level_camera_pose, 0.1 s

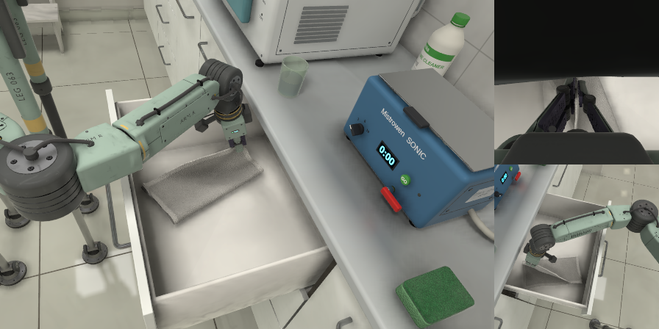R 67 633 619, 26 94 21, 29 13 -95, 4. Camera 1380, 11 75 65, 99 -14 0
R517658405526594521529513405004

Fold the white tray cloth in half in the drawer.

R514665415527593523536513408000
